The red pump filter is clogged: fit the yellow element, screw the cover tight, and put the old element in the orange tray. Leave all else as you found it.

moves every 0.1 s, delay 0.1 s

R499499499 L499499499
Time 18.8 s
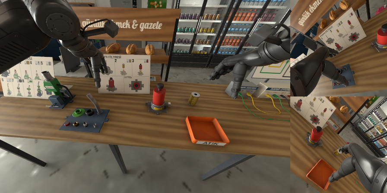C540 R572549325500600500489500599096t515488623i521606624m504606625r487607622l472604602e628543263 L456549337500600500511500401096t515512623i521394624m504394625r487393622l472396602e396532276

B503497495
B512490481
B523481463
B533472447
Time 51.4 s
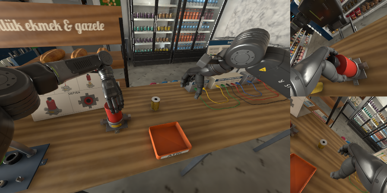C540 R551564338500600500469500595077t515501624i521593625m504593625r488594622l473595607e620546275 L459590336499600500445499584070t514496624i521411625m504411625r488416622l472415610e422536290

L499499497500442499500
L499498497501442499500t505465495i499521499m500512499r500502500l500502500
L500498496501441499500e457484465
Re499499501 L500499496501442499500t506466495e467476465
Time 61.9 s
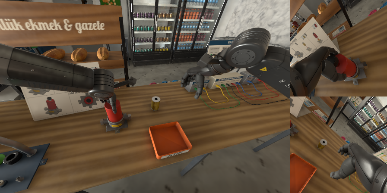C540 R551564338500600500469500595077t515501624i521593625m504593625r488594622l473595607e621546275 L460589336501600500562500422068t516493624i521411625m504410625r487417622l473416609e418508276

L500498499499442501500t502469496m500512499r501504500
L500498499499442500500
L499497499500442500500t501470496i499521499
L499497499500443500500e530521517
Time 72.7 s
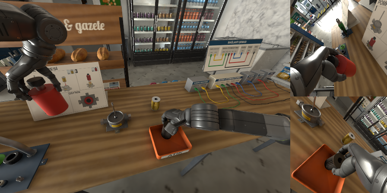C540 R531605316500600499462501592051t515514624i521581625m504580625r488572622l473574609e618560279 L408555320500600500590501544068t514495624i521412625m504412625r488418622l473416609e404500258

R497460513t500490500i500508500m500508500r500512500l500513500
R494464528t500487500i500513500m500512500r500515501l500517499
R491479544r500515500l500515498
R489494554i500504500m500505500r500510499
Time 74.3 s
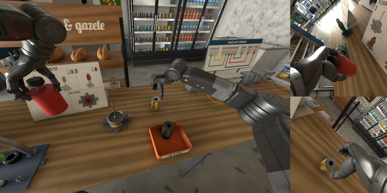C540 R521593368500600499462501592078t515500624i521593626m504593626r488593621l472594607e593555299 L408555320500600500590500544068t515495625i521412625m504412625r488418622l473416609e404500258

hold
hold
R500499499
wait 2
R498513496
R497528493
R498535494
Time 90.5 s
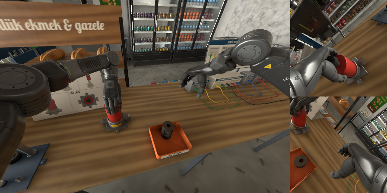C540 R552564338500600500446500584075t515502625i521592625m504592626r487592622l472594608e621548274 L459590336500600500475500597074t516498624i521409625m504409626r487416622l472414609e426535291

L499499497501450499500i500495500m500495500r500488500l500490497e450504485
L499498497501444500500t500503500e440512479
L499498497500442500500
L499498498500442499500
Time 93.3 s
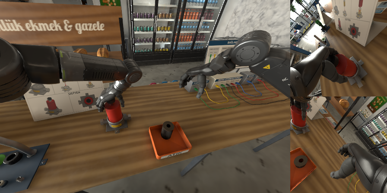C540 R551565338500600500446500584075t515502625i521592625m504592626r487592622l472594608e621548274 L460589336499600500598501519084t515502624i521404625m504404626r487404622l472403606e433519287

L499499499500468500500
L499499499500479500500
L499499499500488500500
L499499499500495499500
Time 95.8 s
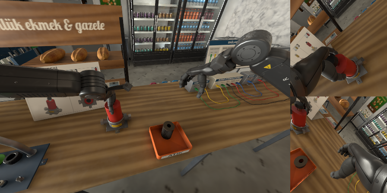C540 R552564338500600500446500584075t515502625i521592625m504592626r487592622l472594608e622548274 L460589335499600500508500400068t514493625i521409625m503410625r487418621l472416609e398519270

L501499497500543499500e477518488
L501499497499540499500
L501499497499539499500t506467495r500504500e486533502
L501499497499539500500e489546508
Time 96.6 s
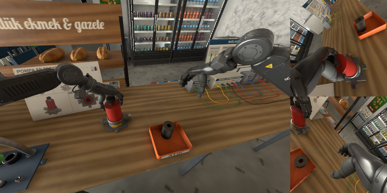C541 R552564337500600500446500584075t515502625i521592625m504592626r487592622l472594608e622547273 L459589335500600501406500466068t515493625i521410625m504410626r487418622l472416609e387544271

L500499496498554500500
L500499497498558500500e545508534
L500499497498559500500
L500499497498556501500
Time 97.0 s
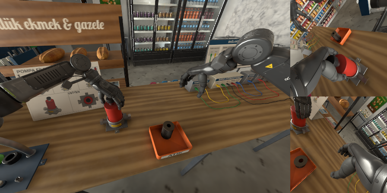C540 R552564338500600500446500584075t515502625i521592625m504592626r487592622l472594608e622547273 L459589336500600502405500532068t515493625i521410625m504411625r487418622l472416609e398548280

L499499496498545501500
L499499496498538501500e540495516
L499499496499534501500t504465494i499522499r500499500e535484511
L499499497499531501500e535472507
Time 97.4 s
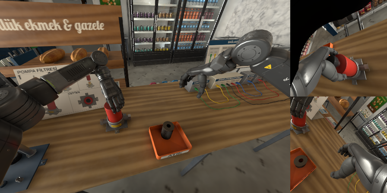C540 R552564338500600500446500584075t515502625i521592625m504592626r487592622l472594608e622548273 L459590336501600501447500585068t515494625i521411625m504411625r487419622l472416609e416548290

L499499497499530501500e536467504
L498499497499524501500i499521499m500509499r500502499e532472503
L498499498499515501500
L498499498499507501500e512495500
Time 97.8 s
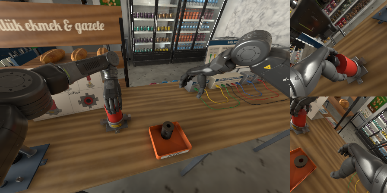C540 R551565338500600500446500584075t515502625i521592625m504592626r487592622l472594608e621548274 L459590336501600500486500599068t517494625i521411625m503412625r487419622l472416609e428536292

Lt501465494r500499500
hold
Lt501466495m502509499r500501500
L498499497t501468496i500520499r500502500
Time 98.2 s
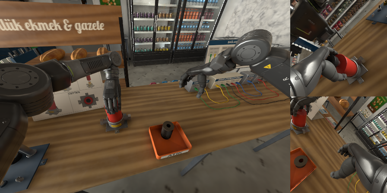C540 R551564338500600500446500584075t515502625i521592625m504592626r487592622l472594608e621548274 L459590336501600500492500600068t516494625i520411625m503412625r487418621l472416609e431534292

Lt501485499i500510500m501504500r500501500
L499499498500498501500t501500500i499500500m499500500r500499500
L499499498500496501500t501501500i500499500m499499500r500498500l500499500
L499499498500494500500t501501500i500498500m500498500r500497500l500498500
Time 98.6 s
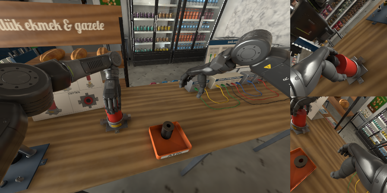C540 R551564338500600500446500584075t515502625i521592625m504592626r487592622l472594608e621548274 L459590336500600500492500600070t515495624i520410625m503411625r487419621l472416609e431534292

L499499498499488500500t501501500i500498500m500498500r500497500l500497500e492508500
L499499498499479500500t501502500i500497500m500497500r500496500l500496500
L499499498500466500500t501507500i500494500m501494500r500488500l501493499
L499499497501454500500t500506500i501496500m501495500l501493498
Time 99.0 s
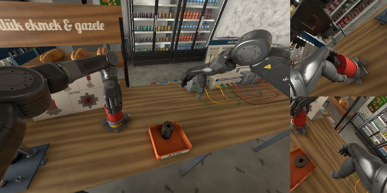C540 R552564338500600500446500584075t515502625i521592625m504592626r487592622l472594608e621548274 L459590336500600499469500595076t516499624i520407625m502408625r487414621l472411609e424536291

L499498497501445499500t499503500i501499500m501497500l500494498e444505481
L499498497500443499500l500496498e441510475
L499498498500442499500t499499500
L500498498501442499500
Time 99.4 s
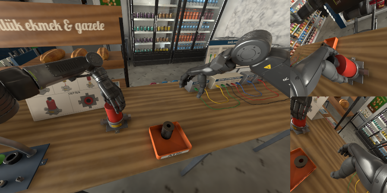C540 R552564338500600500446500584075t515502625i521592625m504592626r487592622l472594608e622548274 L459590336499600500411499546084t515503624i521404625m504404625r487404621l473405607e401538281

L501498498501444499500e462483466
L501498497501445499500l499497499
L501498498501449499500e486468473
L501498498501455499500
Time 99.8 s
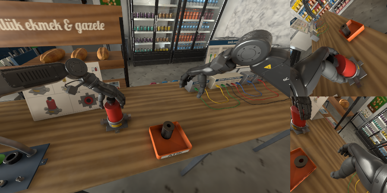C540 R552564338500600500446500584075t515502625i521592625m504592626r487592622l472594608e622548274 L460590335499600500403499477084t515503624i521405625m504404625r487404621l473406607e391532271

L501499499501459499500e514454485
L502500499500463500500
L501498499500468500500e538447491
L500497499500472500500e541454493
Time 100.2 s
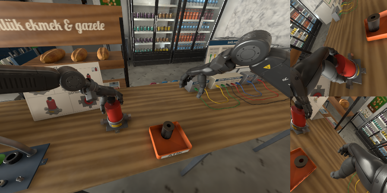C540 R552564338500600500446500584075t515502625i521592625m504592626r487592622l472594608e622548274 L460590335500600500437500422084t515503624i521405625m504404625r487404621l472403606e399508263

L499498499500473500500e533470497
L500499499500471500500e525482500
L500500499500468500500e522489504
L500499500501465500500e516497508
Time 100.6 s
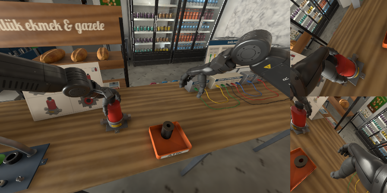C540 R552564338500600500446500584075t515502625i521592625m504592626r487592622l472594608e622548274 L460590335500600500473500404084t515503624i521405625m504404625r487404621l472403606e410498262

L500498501501462500500e510506514
L500499500500454500500e509516523
L500499501500446499500e513525531
L500500501500444500500e517532536
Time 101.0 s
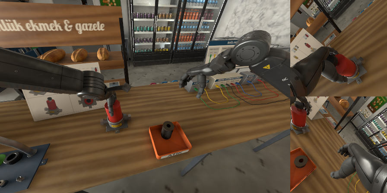C540 R552565338500600500446500584075t515502625i521592625m504592626r487592622l472594608e622548275 L460590336500600500533500406084t515503624i521405625m504404625r487404621l472403606e415504271

L500500500500443500500e526529534
L500500499500443500500
L499500499500443500500
L499499499499442500500
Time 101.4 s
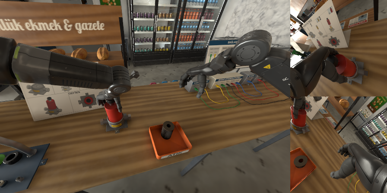C540 R552564338500600500446500584075t515502625i521592625m504592626r487592622l472594608e622548274 L460589336500600501591501459084t515503624i521405625m504404625r487404621l472403606e427513282

L499500499499443499500
L499500499500448499500
L498500499500455500500e518520512
L498499499500464500500
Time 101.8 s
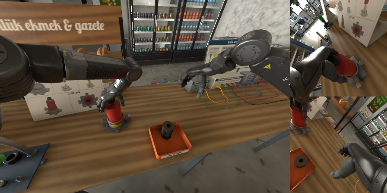C540 R551564338500600500446500584075t515502625i521592625m504592626r487592622l472594608e621548274 L460589336500600500594500535084t515503624i521405625m504404625r487404621l472403606e436522288

L499499499500474500500
L499499499500484500500
L499499499500492500500
hold
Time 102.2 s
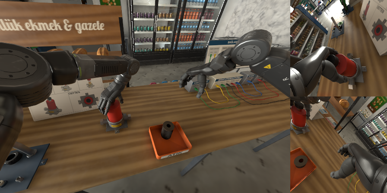C540 R551564338500600500446500584075t515502625i521592625m504592626r487592622l472594608e621548274 L460589336499600500577501564084t515503624i521405625m504404625r487404621l472403606e438525290

hold
Lt500496500i500504500m500504500r500505500l500503501
L499499499500502500500t500490500i500510500m500509500r500510500l500508503
L499499499500506500500t500488500i500512500m500512500r500511500l500509503
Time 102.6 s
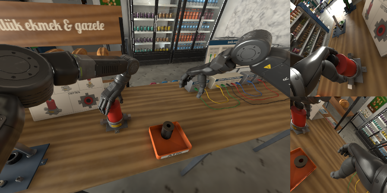C540 R551564338500600500446500584075t515502625i521592625m504592626r487592622l472594608e621548274 L460590336499600500576501565076t515498624i521408625m504408625r487409621l472407608e438525290

L499499499500512499500t500498501i500501501m500499500r500503500l500503501e500493497
L500499499500529499500t500489501i500506501m501500500
L501499499500546500500t501475499i500512500m501503499
L501499498500556500500t501469496i500517499m500507499e481477486
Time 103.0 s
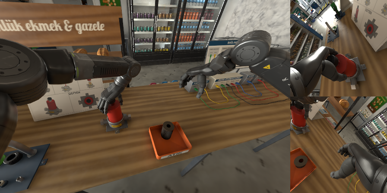C540 R551565338500600500446500584075t515502625i521592625m504592626r487592622l472594608e621548274 L460590337500600500595500532070t516494625i521409626m504409625r487412621l472410609e436521288

L500499498500559500500t500471497i499518500
L499499498500559500500t501470495i499523499m500512499r500503500l500503501e461491486
L500499498500557500500l500504501
L500499498500557499500
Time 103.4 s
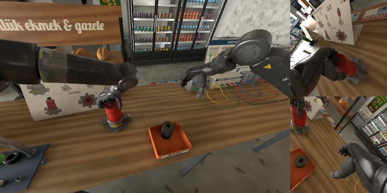C540 R551564338500600500446500584075t515502625i521592625m504592626r487592622l472594608e621548274 L460590336500600500586500450068t516492625i521409625m503409625r487414621l472412609e421515281

L500499498500557499500t501470495
L500499497500557499500e450507477
L500499497500557500500
L500499497500554500500e457515477
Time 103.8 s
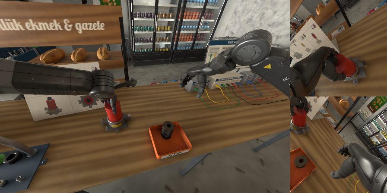C540 R552564338500600500446500584075t515502625i521592625m504592626r487592622l472594608e622548274 L460590336499600500522500402068t515492625i521409625m503409625r487415621l472414610e401518272

L500499497500550499500
L500498498500547499500r501505500
L500498498500542499500
L500498498500539499500
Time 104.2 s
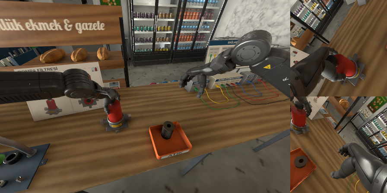C540 R552564338500600500446500584075t515502625i521592625m504592626r487592622l472594608e622548274 L460590335499600501456500410068t514492625i521409625m503409625r487416621l472414610e388526266

Re499499501 L501499498499539499500e488533503
L501499498499540500500t503469495i500521499r500502500e492544509
L500499498499542500500
L500499498499545500500
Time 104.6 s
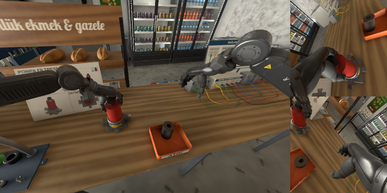C540 R552564338500600500446500584075t515502625i521592625m504592626r487592622l472594608e622548274 L460590335500600501419500442068t514493625i521410625m503410625r487416622l472414610e385537267

L500499498499548500500
L500499498500551500500
L500499498500556500500t504468495r500501500
L500499499499558501500e548505535
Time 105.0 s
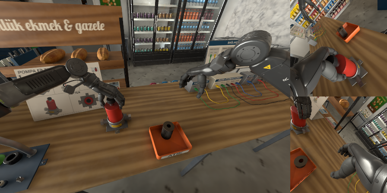C540 R552565338500600500446500584075t515502625i521592625m504592626r487592622l472594608e622548274 L459590336501600501400501508068t514493625i521410625m503410625r487416622l472414610e391548275

L501499499499558501500
L501499498500553501500
L501498498500543501500e545496520
L500499498500536502500
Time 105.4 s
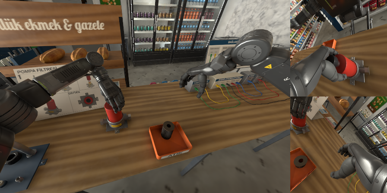C540 R552564338500600500446500584075t515502625i521592625m504592626r487592622l472594608e622547273 L459590336502600500440501580068t516494625i521411625m504411625r487417622l472414610e414549289

L500499498500533502500i499519499m501508499e536481510
L500499498500531502500e536468507
L500499498500529502500e536465503
L499498498500522501500e529475502
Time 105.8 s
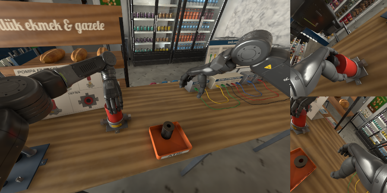C540 R552564338500600500446500584075t515502625i521592625m504592626r487592622l472594608e622547274 L460590336501600500475500597068t517494625i521411625m504411625r487417622l472414610e424542292

L499498498500513501500t499466495i499518499m500507500r500499500
hold
L499498498500502501500
Lr501501500
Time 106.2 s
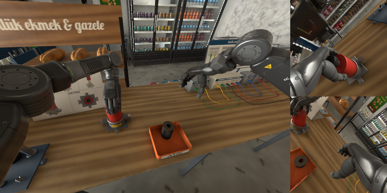C540 R552564338500600500446500584075t515502625i521592625m504592626r487592622l472594608e622547274 L460590336501600499492501600068t517494625i521411625m504411625r487416622l472414610e431535292

hold
Lt499473497i500515499m501507499r500501500
L499498498501499501500t499490500i500506500m500502500r499500500
L498498498501497501500t500501500i500499500m500499500r499499500
L498498499500496501500t500501500r500498500l500498500
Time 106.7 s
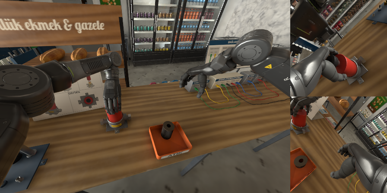C540 R552564338500600500446500584075t515502625i521592625m504592626r487592622l472594608e622547274 L460590336501600500491500600071t516496625i522410625m504410625r487417622l472414610e431535292

L498499499500494501500t501501500i499498500m500498500r500497500l500497500
L499499499500485501500t501501500i499498500m500498500r500496500l500499500
L498499498500475500500t500505500i500495500m500495500r500493500l500495498
L498500498500462500500t499506500i500493500m500494500r500489500l500492497
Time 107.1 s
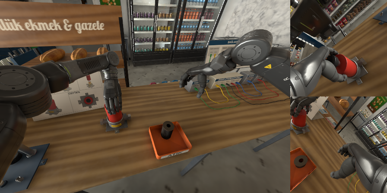C540 R552564338500600500446500584075t515502625i521592625m504592626r487592622l472594608e621547274 L459590336500600500471500596076t517498624i521407625m504407625r487412622l472412609e426536292

L498500497501451500500i500496500m500497500e452503486
L498499497500444500500i499500500l500494498e441510479
L499498497500442499500t499500500i500502500
L500498498501442499500
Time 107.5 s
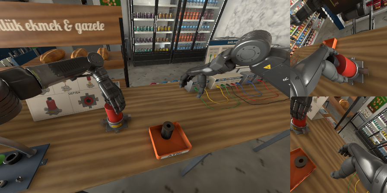C540 R552564338500600500446500584075t515502625i521592625m504592626r487592622l472594608e622547274 L459590336499600499413500550084t516503624i521404625m504404625r487403622l473404607e405538284

L500497498501443500500
L500498497501444499500
Re499499501 L501499498501445499500e476474469
L501498499501450499500
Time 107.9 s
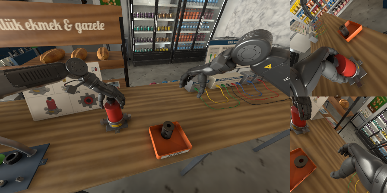C540 R552564338500600500446500584075t515502625i521592625m504592626r487592622l472594608e622547274 L460590335499600500402499481084t515503624i521404625m504404625r487403622l473405607e392534273

L501498498501457499500e503458480
L501499498501460500500
L501499499501465500500
L501499499500470500500
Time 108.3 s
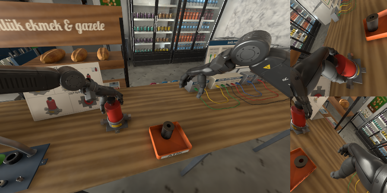C540 R552565338500600500446500584075t515502625i521592625m504592626r487592622l472594608e622548274 L460590336500600500431500427084t515503624i521404625m504404625r487403622l473405607e393517265

L500499499500472500500e539459495
L499498499500473500500e532472497
L500499499500470500500e526482500
L499499499500466500500e520492505
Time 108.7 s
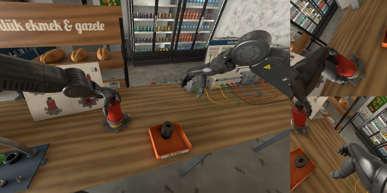C540 R552564338500600500446500584075t515502625i521592625m504592626r487592622l472594608e622548274 L460590335500600500471500404084t515503624i521404625m504404625r487403622l473405607e409499262

L500498500501464500500e513500509
L500499501500460500500e509510517
L501500501500452500500e511519526
L500499501500445500500e515526533
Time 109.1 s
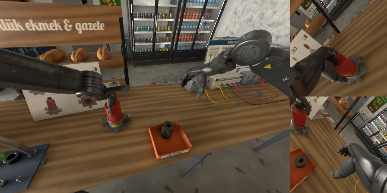C540 R552564338500600500446500584075t515502625i521592625m504592626r487592622l472594608e622547274 L460590336500600500528500404084t515503624i521404625m504404625r487403622l473405607e414502269

L500499500500442500500
L500499500500442500500e532522530
L500500499500443500500e528531531
L499501499499443500500
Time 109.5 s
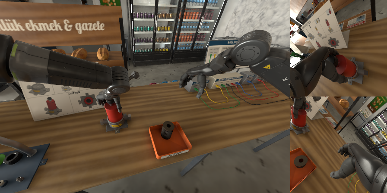C540 R552564338500600500446500584075t515502625i521592625m504592626r487592622l472594608e621547274 L460589337500600501585501447084t515503624i521404625m504404625r487403622l473405607e422509278

L498500499499443500500
L499500499500445500500
L499500499500450500500e525519513
L498499499500457499500
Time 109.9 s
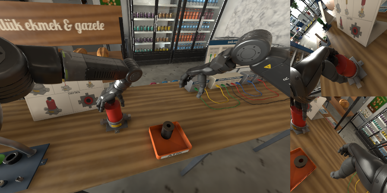C540 R551564338500600500446500584075t515502625i521592625m504592626r487592622l472594608e621547274 L460590336499600500595501532084t515503624i521404625m504404625r487403622l473405607e435521288

L498499499500466499500
L498500499500477500500
L499499499500487500500
L500499499500494500500
